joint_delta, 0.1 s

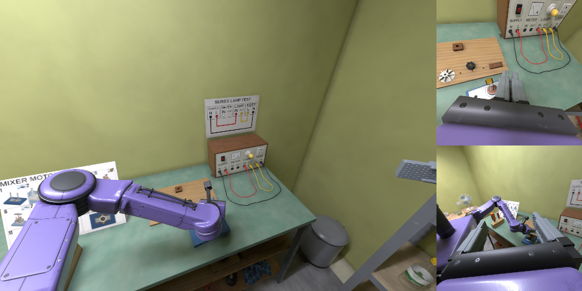R joints 141 101 83 127 146 69 -58, 322 -211 1365, 20 98 -7, 98 -20 1, 94. L joints 106 39 61 122 7 89 81, 559 127 989, 81 10 -57, 11 -99 0, 8. Torso joints 767. Base. Camera 138 19 1509, 85 19 -50, 22 -98 0

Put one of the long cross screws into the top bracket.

L496498498498496499503492 B500500500
